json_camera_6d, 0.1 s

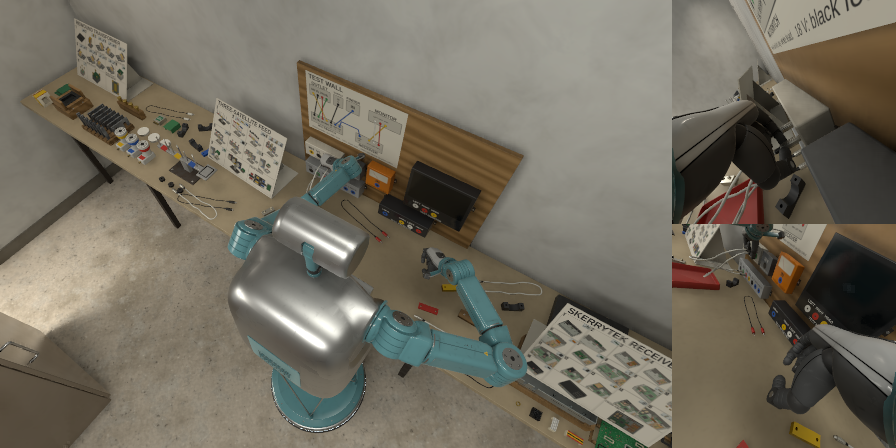R 311 155 1371, -27 51 82, 3 -84 54, 11, tips 18 29 107, 17 66 108, 7 43 74. L -28 -240 1642, -3 22 98, 82 56 -10, 0, tips 16 -36 105, 19 -56 108, 7 -45 63. Base. Camera 1418, 1 -54 -84
{"right": {"position": [0.311, 0.155, 1.371], "rotation": [-0.963, -0.167, -0.212, 0.027, -0.843, 0.538], "gripper": 0.011, "thumb": [0.018, 0.029, 0.107], "index": [0.017, 0.066, 0.108], "middle": [0.007, 0.043, 0.074]}, "left": {"position": [-0.028, -0.240, 1.642], "rotation": [0.565, -0.802, 0.193, 0.825, 0.556, -0.103], "gripper": 0.000, "thumb": [0.016, -0.036, 0.105], "index": [0.019, -0.056, 0.108], "middle": [0.007, -0.045, 0.063]}, "base": [0.000, 0.000, 0.000]}

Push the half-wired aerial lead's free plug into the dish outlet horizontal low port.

{"right": {"position": [0.311, 0.155, 1.371], "rotation": [-0.963, -0.167, -0.212, 0.027, -0.842, 0.538], "gripper": 0.011, "thumb": [0.017, 0.029, 0.106], "index": [0.017, 0.065, 0.108], "middle": [0.007, 0.044, 0.073]}, "left": {"position": [-0.024, -0.245, 1.644], "rotation": [0.577, -0.795, 0.188, 0.817, 0.567, -0.109], "gripper": 0.000, "thumb": [0.020, -0.053, 0.095], "index": [0.023, -0.039, 0.095], "middle": [0.007, -0.045, 0.063]}, "base": [0.000, 0.000, 0.000]}
